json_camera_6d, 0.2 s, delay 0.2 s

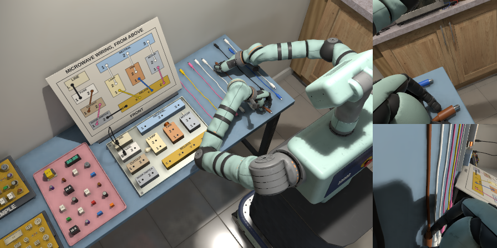R 147 -266 1588, -41 -23 88, -80 54 -24, 12, tips 12 22 104, 13 56 105, 6 37 62. L 334 -65 1463, 35 69 64, -72 64 -29, 11, tips 13 -23 105, 13 -56 106, 6 -36 62. Base. Camera 1289, -6 -47 -88
{"right": {"position": [0.147, -0.266, 1.588], "rotation": [0.427, 0.807, 0.409, -0.805, 0.545, -0.236], "gripper": 0.012, "thumb": [0.012, 0.022, 0.104], "index": [0.013, 0.056, 0.105], "middle": [0.006, 0.037, 0.062]}, "left": {"position": [0.334, -0.065, 1.463], "rotation": [0.604, 0.353, -0.714, -0.715, 0.636, -0.291], "gripper": 0.011, "thumb": [0.013, -0.023, 0.105], "index": [0.013, -0.056, 0.106], "middle": [0.006, -0.036, 0.062]}, "base": [0.000, 0.000, 0.000]}

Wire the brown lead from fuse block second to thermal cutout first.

{"right": {"position": [0.148, -0.266, 1.590], "rotation": [0.427, 0.807, 0.407, -0.805, 0.545, -0.235], "gripper": 0.004, "thumb": [0.013, 0.027, 0.104], "index": [0.013, 0.050, 0.105], "middle": [0.006, 0.037, 0.062]}, "left": {"position": [0.334, -0.065, 1.464], "rotation": [0.604, 0.352, -0.715, -0.714, 0.637, -0.290], "gripper": 0.010, "thumb": [0.013, -0.024, 0.103], "index": [0.013, -0.054, 0.104], "middle": [0.005, -0.037, 0.062]}, "base": [0.000, 0.000, 0.000]}
